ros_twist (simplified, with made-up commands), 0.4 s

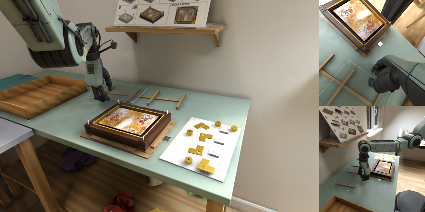R 439 542 75, 58 36 -74, -62 -40 -68, 29, tips 23 63 143, 27 110 150, 5 111 150, -13 45 71. Base. Camera 114 -280 411, 53 71 -46, 79 -61 -3

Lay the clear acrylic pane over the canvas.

twist: {linear: {x: -0.008, y: 0.011, z: -0.013}, angular: {x: 0.00, y: -0.01, z: 0.02}}
gripper: {position: 0.029}
thumb: {thumb_x: 0.000, thumb_y: 0.000, thumb_z: 0.000}
index: {index_x: 0.000, index_y: 0.000, index_z: 0.000}
middle: {middle_x: 0.000, middle_y: 0.000, middle_z: 0.000}
ring: {ring_x: 0.000, ring_y: 0.000, ring_z: 0.000}
cmd_vel: {linear: {x: 0.000, y: 0.000}, angular: {z: 0.000}}
